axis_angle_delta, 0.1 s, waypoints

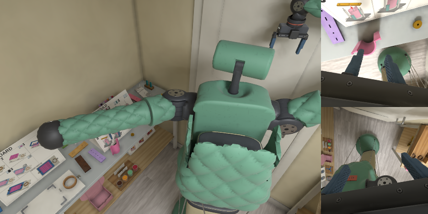R 347 -235 782, 0 0 -100, 0 -100 0, 110. L 161 686 158, 0 0 -100, 59 -81 0, 45. Base. Camera -651 135 1289, 70 18 -69, 21 -98 -4

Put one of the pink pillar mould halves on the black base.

right position: -0.1 0.0 0.0; rotation: 0.37 -0.92 -0.15 0.1
left position: 0.0 0.0 -1.5; rotation: 0.26 0.04 -0.96 0.6; gripper: 3.8
base: 0.0 0.0 0.0
